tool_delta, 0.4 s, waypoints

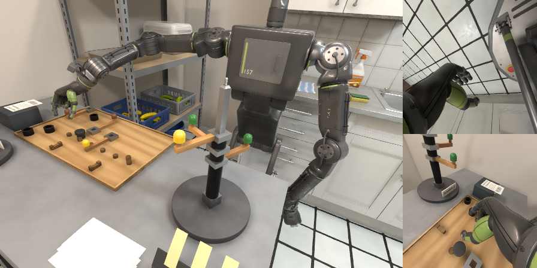R -506 375 716, -12 89 -44, -98 -3 21, 30, tips 15 16 124, 15 78 126, 6 44 75, -10 40 67, -21 39 59. L 515 865 707, 45 49 75, -13 -79 60, 50, tips 15 -14 125, 21 -79 126, 4 -80 125, -12 -80 122, -28 -82 109. Base. Camera 1327, 4 51 86, 100 -7 0

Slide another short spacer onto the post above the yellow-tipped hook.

R467570507485500530501t500500500i500500500m500500500r500500500l500500500 L500500500500500500499t500501500i500500500m500501500r500500500l500500500 B500500500
